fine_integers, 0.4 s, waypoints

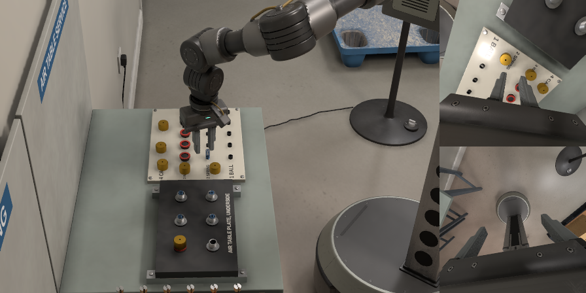R 309 -65 1236, 0 0 -100, 0 -100 0, 110. L 342 655 934, 0 1 -100, 52 85 0, 26. Camera -546 1775 2088, 47 -62 -63, -80 -60 1
30932,-6545,123638,31413,-27,2,11000,34209,65499,93373,-8532,-30215,-79,2616

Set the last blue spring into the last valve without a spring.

30987,-6550,123625,31419,-40,0,11000,35919,61866,90225,-8534,-30225,-3,2616
